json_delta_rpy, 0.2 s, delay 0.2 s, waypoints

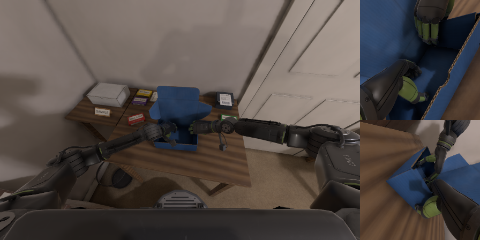R 477 -98 797, 39 10 -91, 3 99 13, 15, tips 14 35 122, 21 65 124, 4 65 124, -12 63 122, -27 64 109. L 469 56 780, 9 1 -100, -83 55 -7, 57, tips 15 -11 124, 21 -83 126, 4 -83 125, -13 -83 122, -28 -85 110. Base. Head 0 52. Camera 92 0 1413, 62 0 -79, 0 -100 0

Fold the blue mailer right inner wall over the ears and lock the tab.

{"right": {"position": {"x": -0.6, "y": -3.4, "z": -8.5}, "rotation": {"roll": -0.7, "pitch": 0.5, "yaw": -0.3}, "grip": 0.01, "thumb": {"thumb_x": 5.1, "thumb_y": 18.4, "thumb_z": -7.1}, "index": {"index_x": 0.0, "index_y": -12.5, "index_z": -3.1}, "middle": {"middle_x": 0.0, "middle_y": -5.5, "middle_z": -1.1}, "ring": {"ring_x": 0.0, "ring_y": -4.0, "ring_z": -1.0}, "little": {"little_x": 0.1, "little_y": -0.1, "little_z": 0.0}}, "left": {"position": {"x": -1.5, "y": 0.4, "z": -16.1}, "rotation": {"roll": -1.0, "pitch": -0.4, "yaw": 0.4}, "grip": 0.44, "thumb": {"thumb_x": 7.0, "thumb_y": -9.0, "thumb_z": 0.0}, "index": {"index_x": 0.0, "index_y": -0.2, "index_z": 0.0}, "middle": {"middle_x": 0.0, "middle_y": -0.5, "middle_z": 0.0}, "ring": {"ring_x": 0.0, "ring_y": -0.2, "ring_z": 0.0}}, "base": {"forward": 0.0, "left": 0.2, "turn_left": 0.0}, "head": {"pan": 0.4, "tilt": -0.1}}
